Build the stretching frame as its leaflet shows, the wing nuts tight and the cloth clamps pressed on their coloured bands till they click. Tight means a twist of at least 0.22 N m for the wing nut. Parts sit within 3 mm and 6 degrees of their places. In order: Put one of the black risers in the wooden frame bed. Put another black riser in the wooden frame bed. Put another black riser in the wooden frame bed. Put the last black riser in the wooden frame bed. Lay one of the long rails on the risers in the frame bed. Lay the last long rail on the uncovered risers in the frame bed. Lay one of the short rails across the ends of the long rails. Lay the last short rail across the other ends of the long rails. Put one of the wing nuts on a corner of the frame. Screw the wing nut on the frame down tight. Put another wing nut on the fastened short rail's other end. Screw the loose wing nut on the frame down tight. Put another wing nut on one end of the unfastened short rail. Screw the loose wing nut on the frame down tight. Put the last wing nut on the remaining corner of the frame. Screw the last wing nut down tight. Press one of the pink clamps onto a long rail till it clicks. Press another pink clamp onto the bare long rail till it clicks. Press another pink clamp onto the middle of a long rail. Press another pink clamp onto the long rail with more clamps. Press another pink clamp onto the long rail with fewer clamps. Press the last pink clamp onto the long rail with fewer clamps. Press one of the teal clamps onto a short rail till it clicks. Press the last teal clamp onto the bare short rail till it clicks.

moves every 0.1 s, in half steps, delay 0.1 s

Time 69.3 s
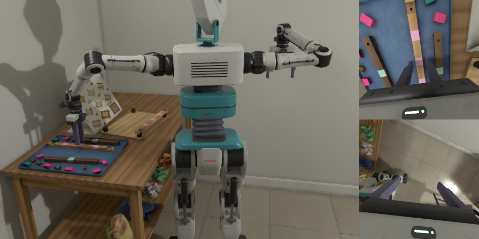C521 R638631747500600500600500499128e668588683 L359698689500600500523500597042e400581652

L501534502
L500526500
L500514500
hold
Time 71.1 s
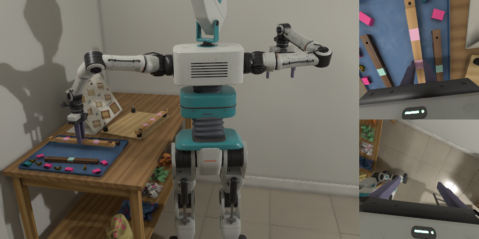C521 R638631747500600500600500499128e668589683 L364694689499600500527500596026e403577648

L598474504499528498500e528462470
L606480510499532498500e525468477
L603478517501534497500
L594478525501536497500
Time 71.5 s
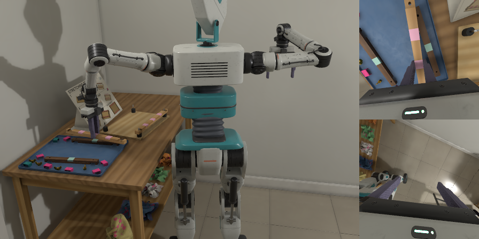C521 R638631747500600500600500499128e668589683 L386689691499600500549500587026e409569642

L584480532499536498500
L572480539499536498500
L562480546501536497500e491502513
L548484550499536498500e483512518
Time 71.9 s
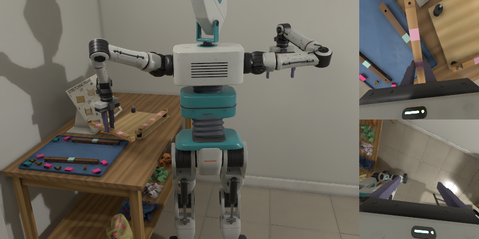C521 R638631747500600500600500499128e668589683 L402684700499600500571500571026e408566644

L540488555500538500500
L530492562500538500500
L523494566502536499500
L514494570502536499500
